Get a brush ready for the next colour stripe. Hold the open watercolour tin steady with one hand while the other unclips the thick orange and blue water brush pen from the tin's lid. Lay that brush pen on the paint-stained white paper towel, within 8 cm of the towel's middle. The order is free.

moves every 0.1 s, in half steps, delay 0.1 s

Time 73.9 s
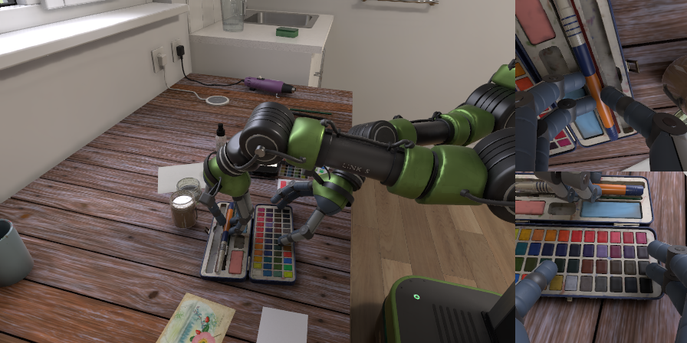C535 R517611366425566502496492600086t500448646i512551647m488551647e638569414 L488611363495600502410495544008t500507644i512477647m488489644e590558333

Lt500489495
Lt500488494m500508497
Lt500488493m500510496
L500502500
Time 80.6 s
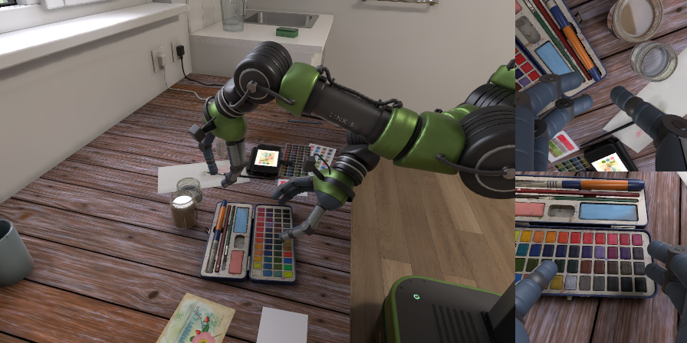C535 R517610366426567503496491600085t500448646i512551647m488550647e638569414 L485594377491600496419495559021t500518646i512474647m488485646e585552341

R502532500 L506554491493478494500
R503532503 L503552495
L500548498
Rt500498500m500501501 L498534500
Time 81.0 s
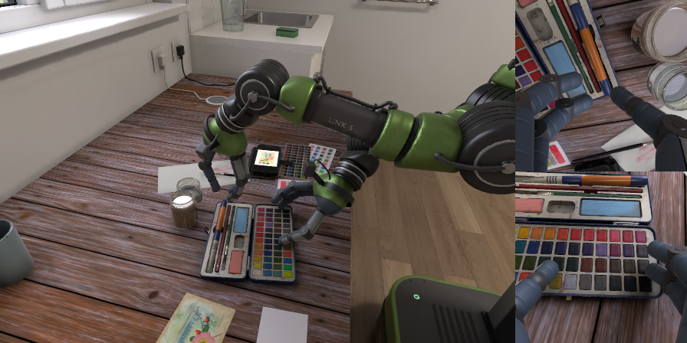C535 R517611366425566503496491600084t500450645i512551647m488550646e638569414 L486602375495599491413500549021t500518646i512474647m488485646e585552342

hold
Rt500497500
hold
hold
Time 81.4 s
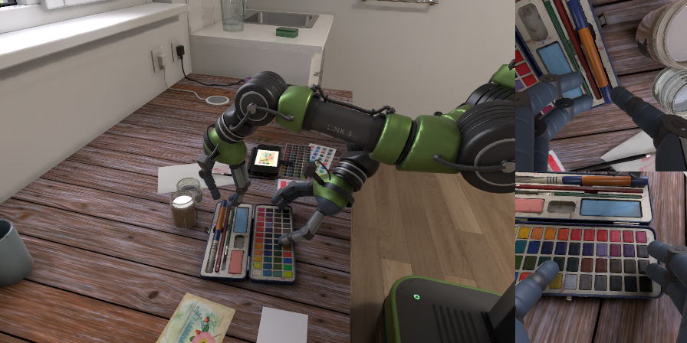C535 R517611366425566503496491600084t500450645i512551647m488550646e638569414 L486605375495599491413500549021t500518646i512474647m488485646e585552342

Rt500496501m500501502
hold
L498500500
Rt500496500 L496502501
hold
Rt500495500
hold
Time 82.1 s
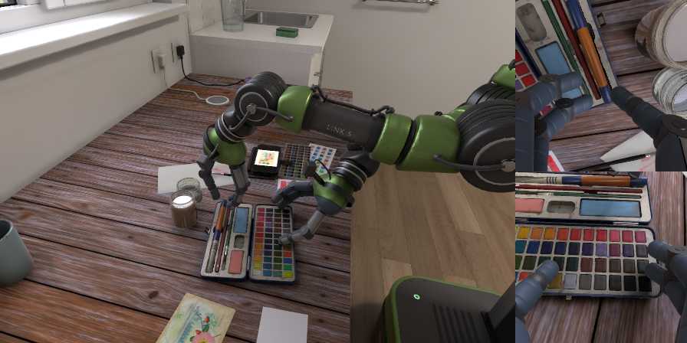C535 R517611366425566503496491600084t500450646i512551647m488550647e638569414 L486605376495599491413500549021t500518646i512474647m488485646e584551342

Rm500502501
Rt500495499
hold
L499504498502500499500
Rt500494500m500503501 L497512497507498498500
L497522497512496495500
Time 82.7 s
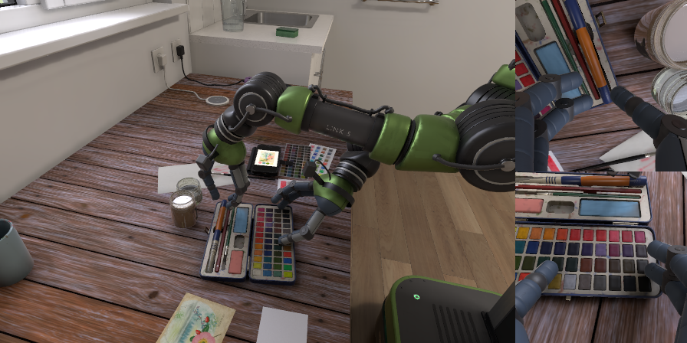C535 R517611366425566504496490599084t500449645i512551647m488550647e638569414 L486605376495600491413500549021t500518646i512474647m488485646e584551342

Rt500494500 L495530497514494493500
L497532497
Rm500504501 L497530497507498496500
L498526500
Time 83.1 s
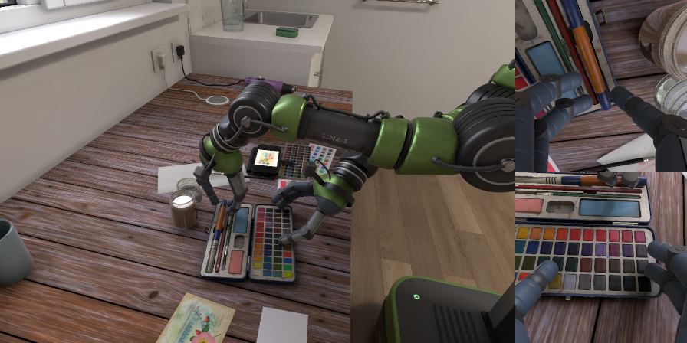C535 R517611366425566503496491599084t500449645i512551647m488550647e638569414 L485610375499600498411500546021t500518646i512474647m488485646e583550341

L498516500
Rt500493500
hold
Rm500505501 Lt500502501
Rm500505500 Lt500503502
Rt500493499 Lt500504502
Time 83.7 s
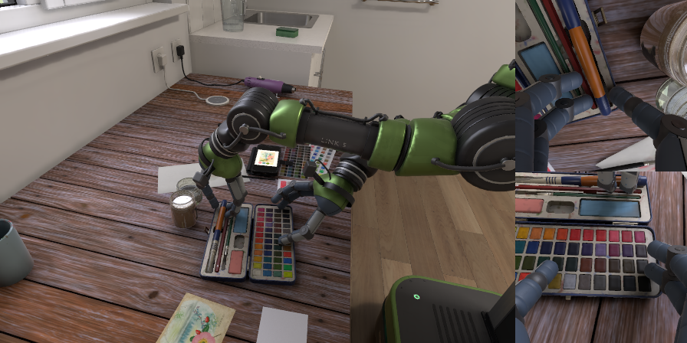C535 R517611366425566503496491599084t500449646i512551647m488549647e638569414 L485611375499600499411500546020t500516645i512474647m488485646e582550340

L502506499501500502500t500505502
Rm500506500 L504506499504500509500t500506502
L504506499505500512500t500506502
Rt500492500 Lt500506501
hold
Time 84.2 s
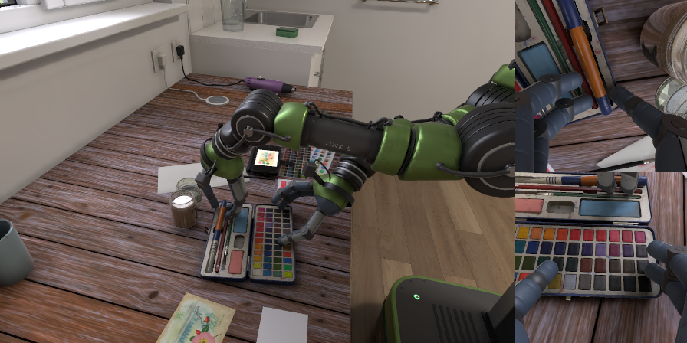C535 R517611366425566503496491599084t500449645i512551647m488550646e638569414 L485611375495600501412495546023t500519646i512474647m488485646e585553339

L500504500t500499499
Rm500506501 Lt500496499m500500501
Rt500491499 Lt500495499
Rm500507501
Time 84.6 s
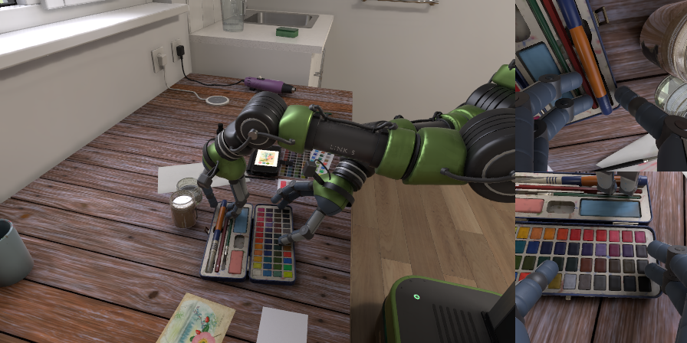C535 R517611366425566503496491600084t500449646i512551647m488550646e638569414 L485611375493600501412494546024t500520646i512474646m488485646e586554339

Lt500491498i500505500
Lt500491498i500507499m500509496
Rt500491499m500508500 Lt500491498i500509498
Lt500491498i500509498m500508497
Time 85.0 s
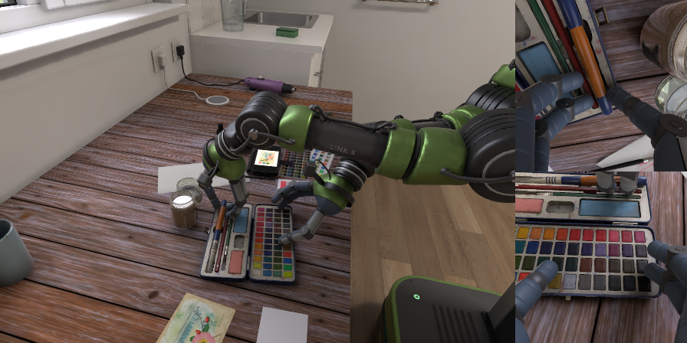C535 R517611366425566503496491599084t500449646i512551647m488549647e638569414 L485611375494600501412494546012t500512644i512475647m488489645e586554339

Lt500491498
Li500509498m500504499
Rm500509500 Lm500506498
Rt500490499 Lm500507497
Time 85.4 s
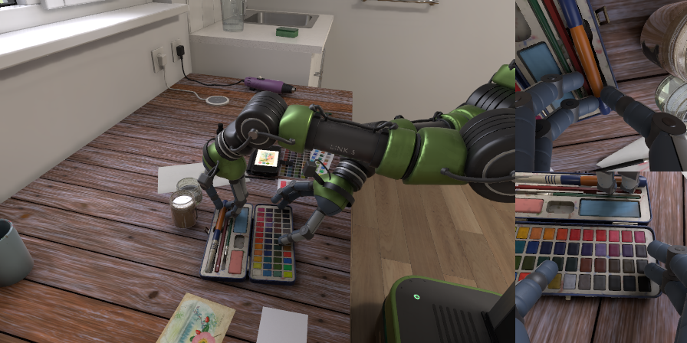C535 R517611366425566503496491599084t500449646i512551647m488549647e638569414 L485611375493600501412494546007t500508645i512475647m488491645e586554339

Lt500495498
Lm500506497
Rm500510500
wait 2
L500500500
L500494500
Rm500511500 L502488499
Rt500489498m500511499 L504482499i500504499
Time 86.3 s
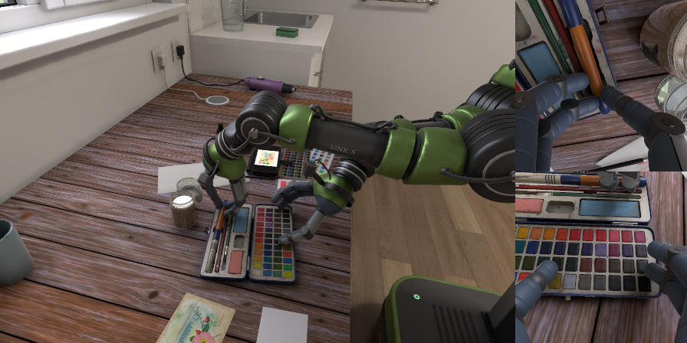C535 R517611366425566503496491599084t500449646i512551647m488549647e638569414 L485610375494600501412494546003t500507644i512482645m488492644e586554339

L508480500t500497499i500504499m500506497
L515482499i500505498m500507497
Rm500512500 L523488499i500506498
Rm500512500 L527494498t500498499m500507496
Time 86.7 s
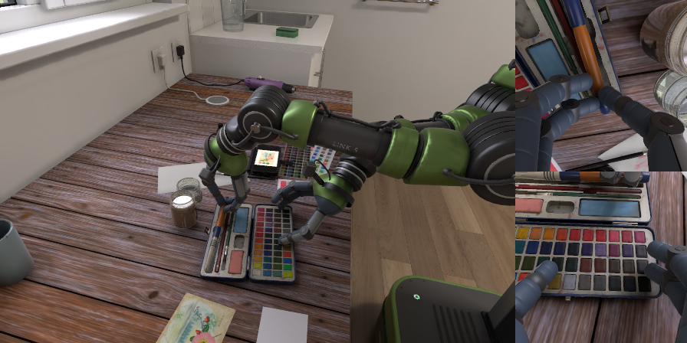C535 R517611366425566503496491599084t500449645i512551647m488550646e638569414 L487607375493600501412494546001t500506644i512485644m488492644e588555338

L529502499
L527508500
Rt500488499 L523514499
Rm500513500 L515516499
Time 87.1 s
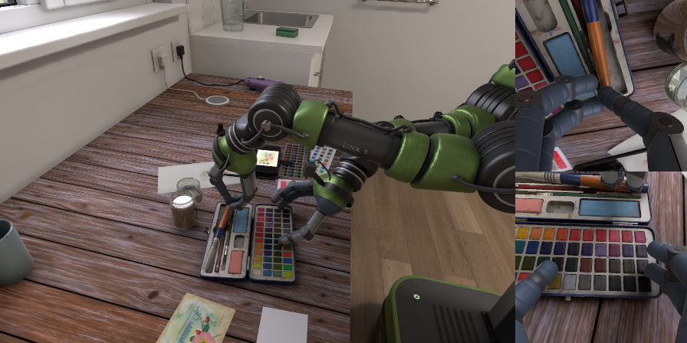C535 R517611366425566503496491599084t500449645i512551647m488550646e638569414 L491607375493600501412493546000t500505644i512489643m488496642e592558338

L508518500
L504516501
Rt500488499
Rm500514499 L500506500
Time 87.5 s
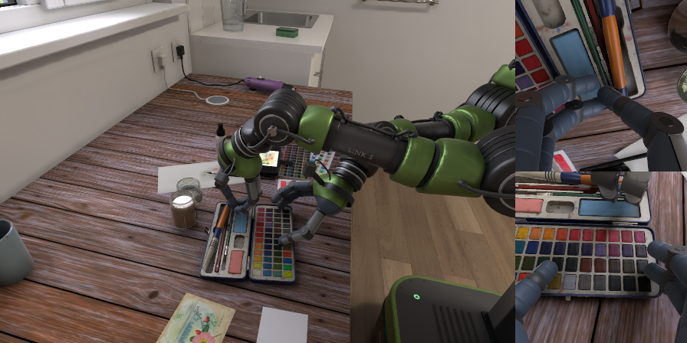C535 R517611366425566504496490599084t500449645i512551647m488549647e638569414 L493610375493600501412494546000t500505644i512489643m488496642e593559337

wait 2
Rt500487499
hold
Rm500515499 L498500500
L498490500500500498500
L494480499499500496500
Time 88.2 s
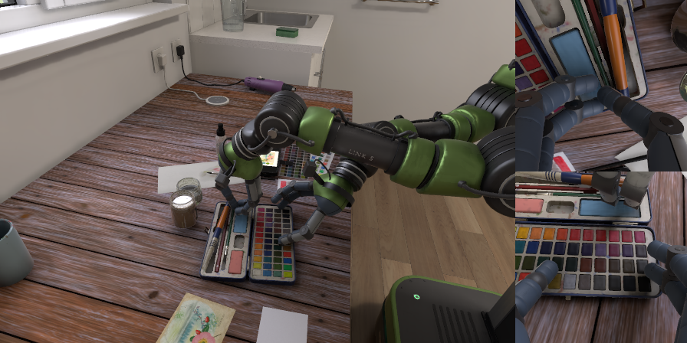C535 R517611366425566503496491599084t500449646i512551647m488549647e638569414 L493610375493600501412494546000t500505644i512489643m488496642e593559337

L483474494498498493500
L472474487498498491500
L467484484498498489500
Rt500486498m500516498 L466492486
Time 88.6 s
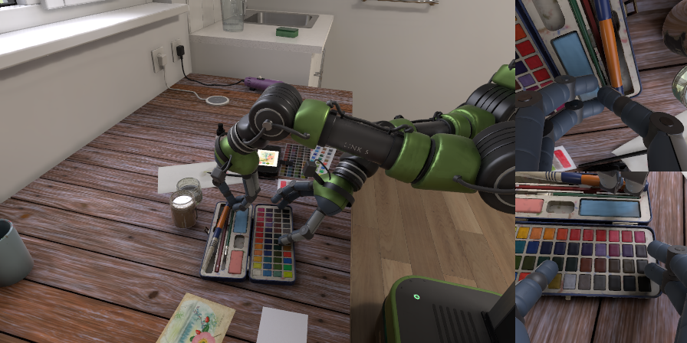C535 R517611366425566503496491599084t500449646i512551647m488549647e638569414 L491606374497600500411497546000t500505644i512489643m488496642e588556338

hold
L487500493
hold
Rm500517498
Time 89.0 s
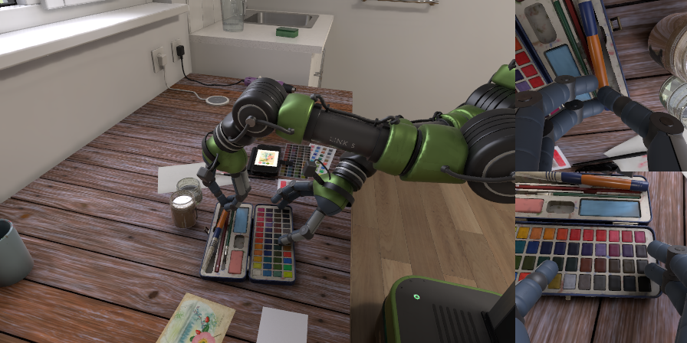C535 R517611366425566503496491599084t500449646i512551647m488549646e638569414 L487606373499600500411499546000t500505644i512489643m488496642e585553338

hold
Rt500485498
hold
hold
Rm500518498 L500504500
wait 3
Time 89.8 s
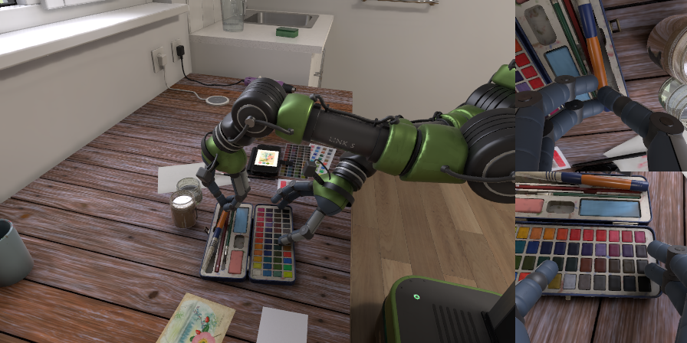C535 R517611366425566503496491599084t500449646i512551647m488550646e638569414 L487606372499600500411499545000t500505644i512489643m488496642e585553338

Rm500519498
Rt500484497
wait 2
Lt500508501i500491503m500491504
Rm500520498
Lt500508502m500491504
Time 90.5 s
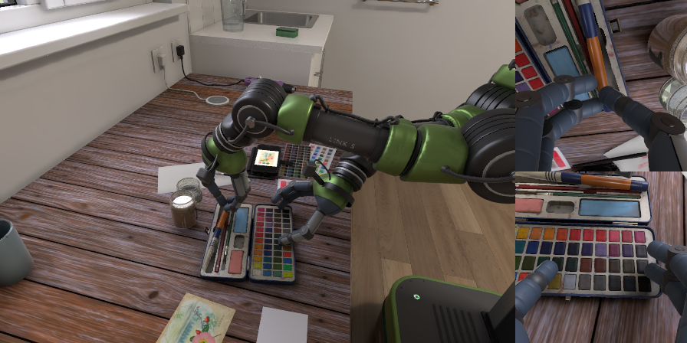C535 R517611366425566503496491599084t500449645i512551647m488550646e638569414 L487606372499600500411499546006t500510644i512483645m488491644e585553338

Lt500507501i500496501m500492502
Lm500493501
Rt500483498 Lm500494501
Rm500521498
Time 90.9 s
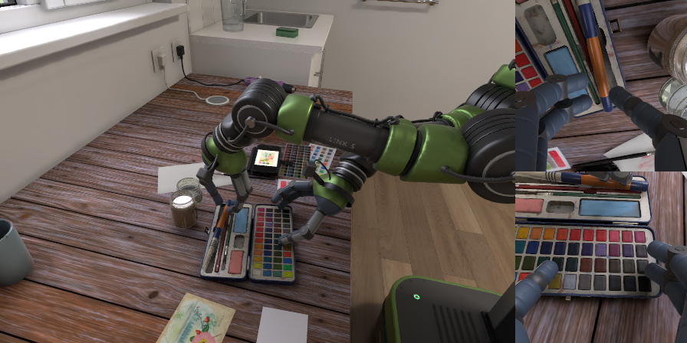C535 R517611366425566503496491599084t500449645i512551647m488550647e638569414 L487606372499600500411499546019t500517645i512480646m488483646e585553338

hold
Rm500521497
Rt500483497 Lm500499500
hold
Rm500522497
Rt500482497
hold
L498504501
L498510501501500502500
Rm500523496 L496518501
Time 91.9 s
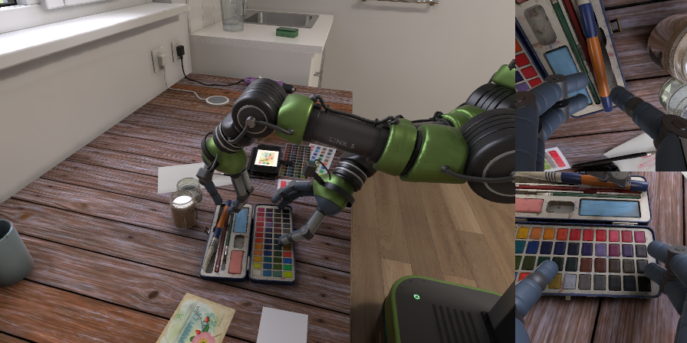C535 R517611366425566503496491599084t500449646i512551647m488549647e638569414 L487606372499600500411499545020t500517645i512480646m488481647e585553338

L496524499501500504500
L496526499501500502500
L498524500
L500518500
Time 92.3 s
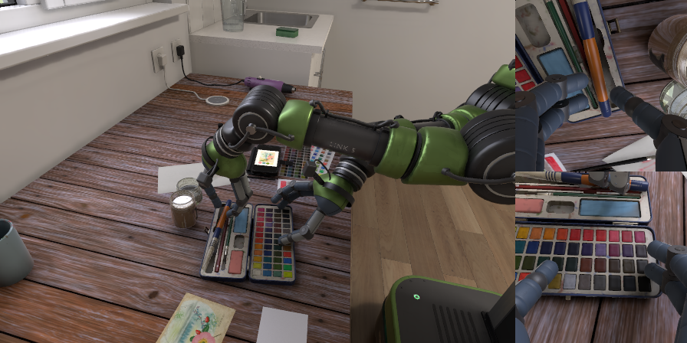C535 R517611366425566503496491599084t500449646i512551647m488550647e638569414 L487609373498600501411498546020t500517645i512480646m488481647e586554338

Rt500481497m500524496 L504512499
L509506498
Rt500481496 L513504497501500502500
L515502496501500504500
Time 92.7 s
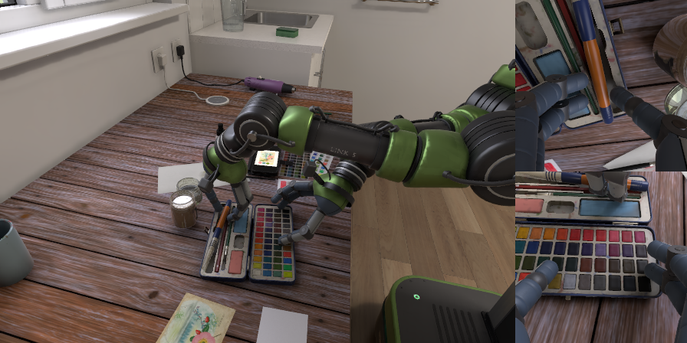C535 R517611366425566503496491599084t500449646i512551647m488550647e638569414 L487611372498600501411497545020t500517645i512480646m488481647e586554338

L518502494503500505500
L518502494503500505500
Rt500480497m500525496 L515502496503500505500i500499501
L511502497503500505500
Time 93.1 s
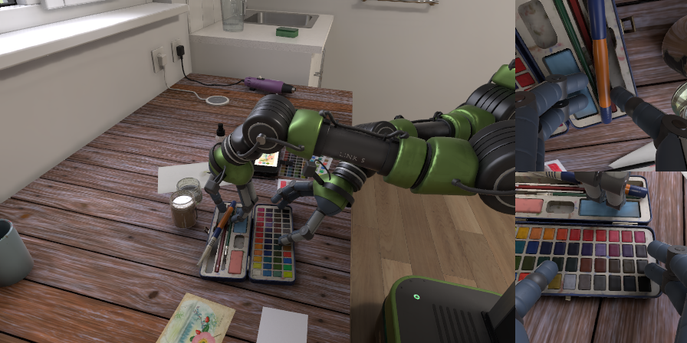C535 R517611366425566504496490599084t500449645i512551647m488550647e638569414 L490611372495600503411494545020t500517645i512479646m488481647e591558336

L507502498
Rm500525495
Rt500480496m500526495
hold
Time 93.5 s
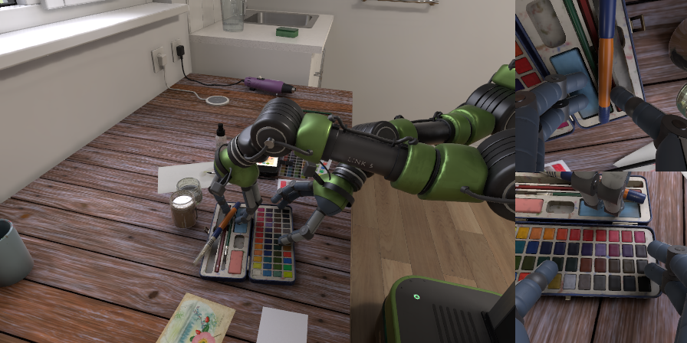C535 R517611366425566503496491599084t500449645i512551647m488549647e638569414 L491611371493600504411492545021t500517645i512479647m488481647e593559336

hold
Lt500492499i500507499m500509497
Li500509497
Rm500527495 Li500509497m500509497
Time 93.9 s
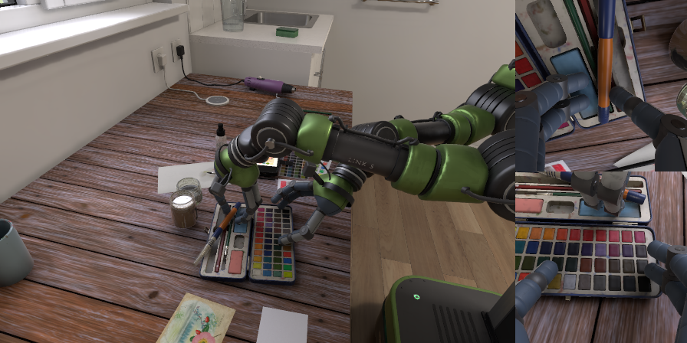C535 R517611366425566503496491599084t500449645i512551647m488549647e638569414 L491611371493600504411492545011t500512645i512483646m488486645e593559335

Lt500492499i500509497m500507498
Rt500479497 Lt500492498i500509497m500507498
Li500509497m500508498
Lt500492497i500509496
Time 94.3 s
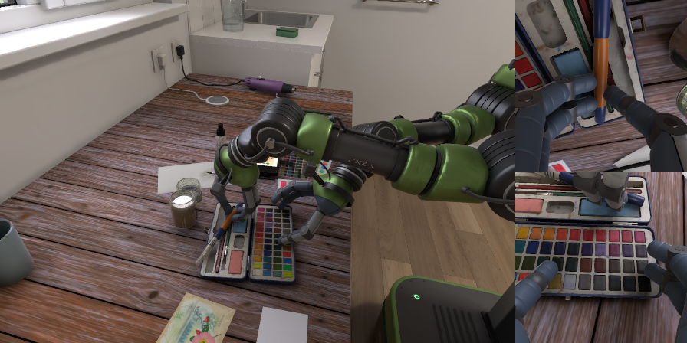C535 R517611366425566503496491599084t500449646i512551647m488549647e638569414 L491611371493600504411492545005t500511646i512488644m488490644e593559335

Rt500479496
Rm500528495 Lm500505498
Lt500491497
Rm500528494
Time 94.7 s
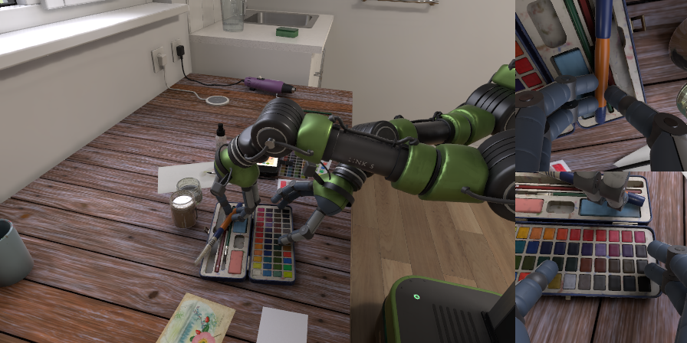C535 R517611366425566503496491599084t500449646i512551647m488549647e638569414 L491611371493600504411492545005t500512646i512489644m488491644e593559335

Rt500478495
Rm500529494
hold
L500500500
L500494500
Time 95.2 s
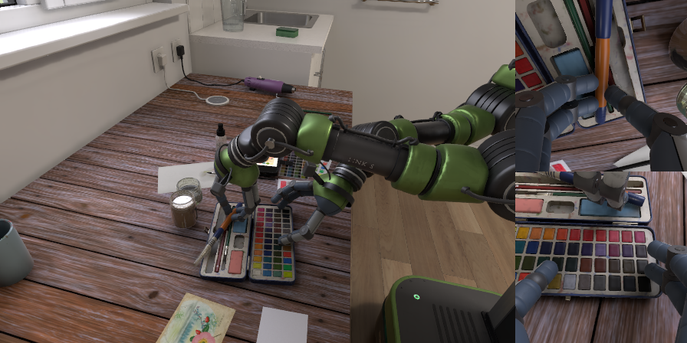C535 R517611366425566503496491599084t500449645i512551647m488550646e638569414 L491611371493600504411492545005t500512646i512489644m488491644e593559335

R503530503 L500486500
R503524503m500530494 L498474500
R503516503 L498462500
R503508503t500477496 L498450500500502500500
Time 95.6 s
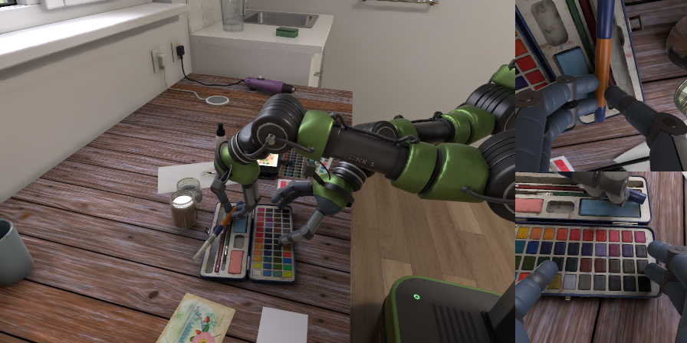C535 R517611366425566503496491599084t500449645i512551647m488549647e638569414 L491608371493600504411492545005t500512646i512489644m488491644e593559336

R503500503 L500442500500504500500
R504490501 L500436500500514502500
R504480501t500478495m500531493 L501436502501526502500
R504466501t500484496m500529493 L500434508503538503500
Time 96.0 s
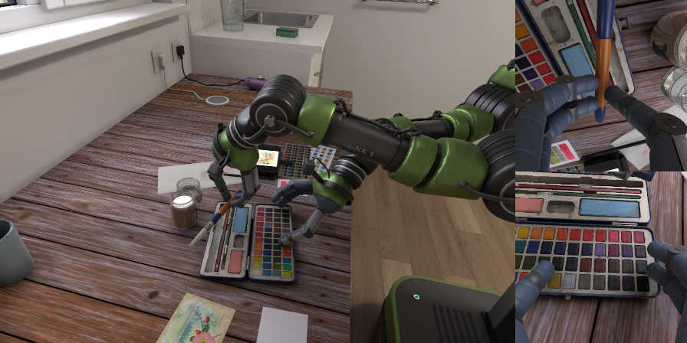C535 R517611366426567503496490599113t500432643i512551647m488571644e638569414 L491599371493600504414492550005t500512646i512489644m488491644e592559335

R501444502t500508501m500489502 L500434516505544503500
R507428514t500518504m500478506 L497438528505546503500
R513420530t500517503m500476505 L495448536505546503500
R526432564t500511502m500485502 L493462539503540503500
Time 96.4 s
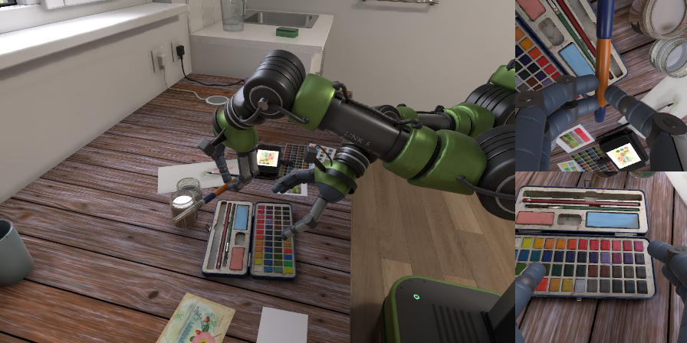C535 R518601368426567503496491600095t500443645i512551647m488559646e639569415 L490590375493599508428489569005t500512646i512489644m488491644e588556335

R537452595 L493474537503532503500
R545470620m500496500 L495486528501522502500
R549480627
R549484621
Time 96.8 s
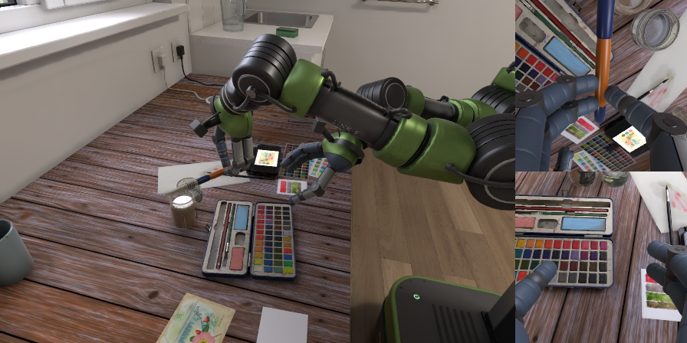C535 R524595383426567503496491600086t500448646i512551647m488551646e647572421 L489587379493599510439487578005t500512646i512489644m488491644e585554336

R543488609
R536490591 L502498500502500500500
R528492573
R519494548
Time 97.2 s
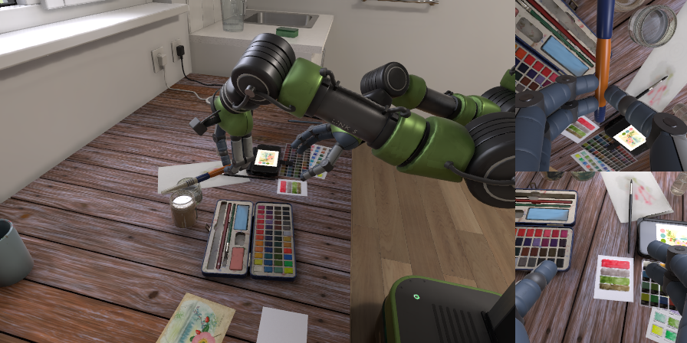C535 R530593398426567502495491600086t500448646i512551647m488551646e654574425 L489587380493599511439487578005t500512646i512489644m488491644e585554336

hold
hold
hold
hold
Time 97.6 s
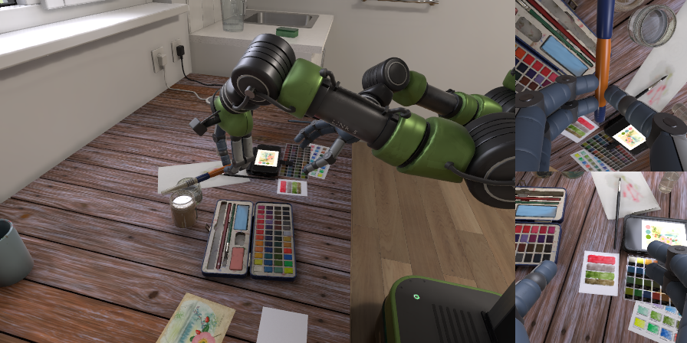C535 R531593402426567503496491600086t500448646i512551647m488551646e656574426 L489587380493599511439487578005t500512646i512489644m488491644e585554336

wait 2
L504498499
L504496499
hold
L504496499
hold
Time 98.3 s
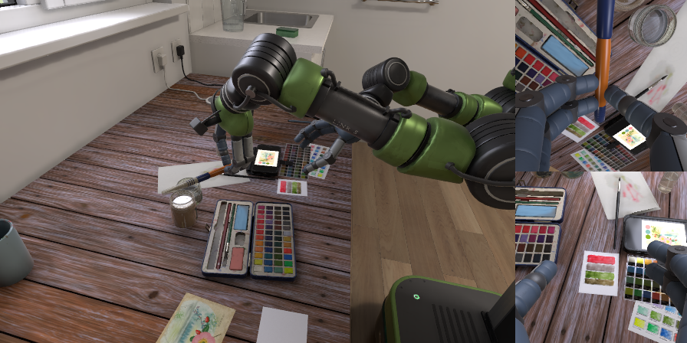C535 R531593402426567503496491600086t500448646i512551647m488551646e656574426 L490587380493599511439487578005t500512646i512489644m488491644e585554336

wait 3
R502498500 L502498500
Re496508499 Le493504502
Re494516499 Le493512502
Re490526500 Le491520504
R502496500e488534499 L502496500e489526503
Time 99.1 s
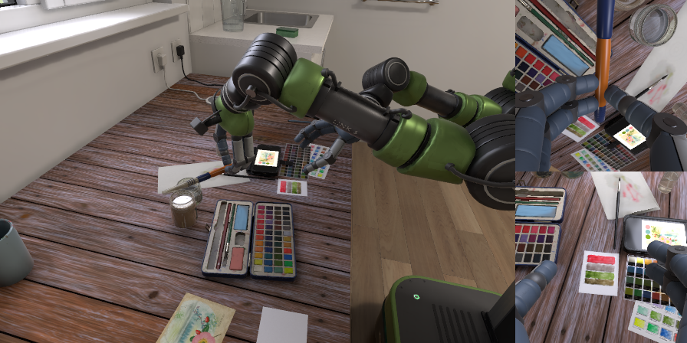C535 R531593402426567503496491600086t500448646i512551647m488551646e655575426 L490587380493599511439487578005t500512646i512489644m488491644e585555336

Re486540499 Le486530505
Re482546498 Le485534504
Re480550497 Le483538504
Re478552497 Le482540506
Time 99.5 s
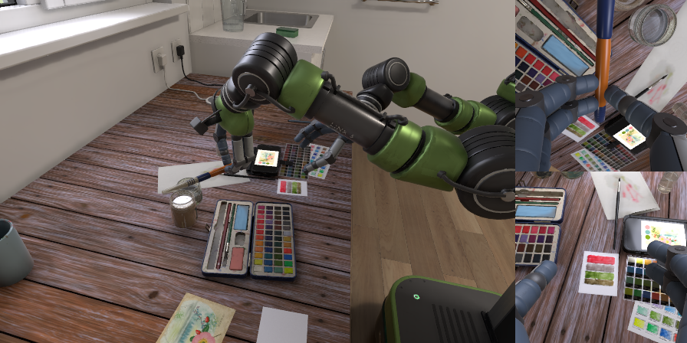C535 R531593402426567503496491600086t500448646i512551647m488551646e653582425 L490587380493599511439487578005t500512646i512489644m488491644e584561337

Re476552496 Le480540505
Re474552498 Le480538505
Re474552498 Le480538505
Re472552497 L502498499498500500500e480538505
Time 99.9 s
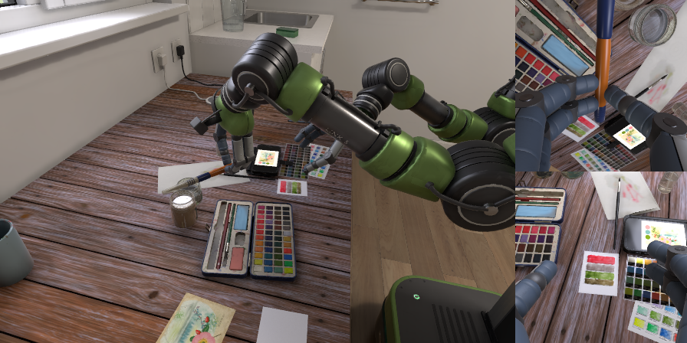C535 R531593402426567503496491600086t500448646i512551647m488551646e650590425 L490586380493599511439487578005t500512646i512489644m488491644e581567338

R500498500e470552497 Le478536505
Re472546497 L502498500e480534505
Re474540498 Le483530504
Re478532497 Le485524504
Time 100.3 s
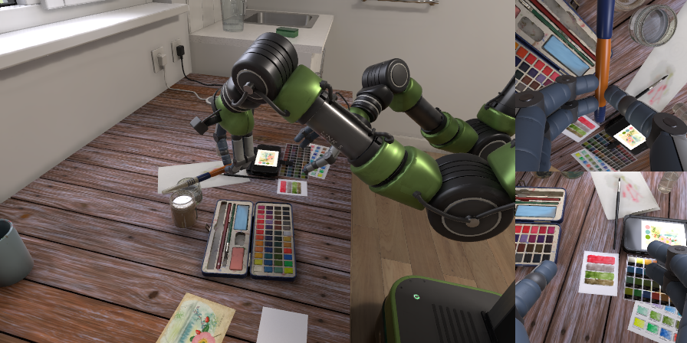C535 R531593402426567503496491600086t500448646i512551647m488551646e646598425 L490587380493599511439487578005t500512646i512489644m488491644e578573339

R502500499e484526498 L502500500e489518503
Re488518499 Le491512502
hold
R502500500
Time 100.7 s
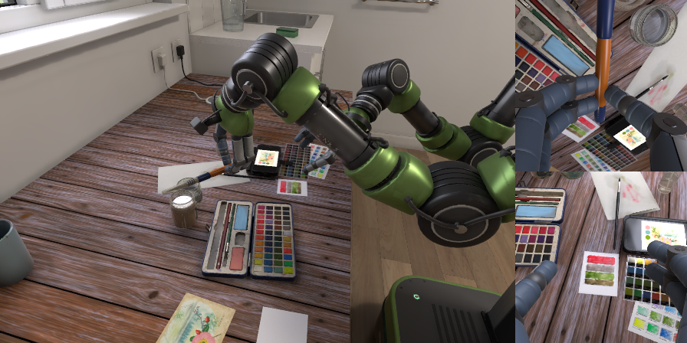C535 R531593402426567503496491600086t500448646i512551647m488551646e644601424 L490587380493599511439487578005t500512646i512489644m488491644e577576339

hold
hold
L500500510502508500500
L496502524504518501500
L492504541503532503500
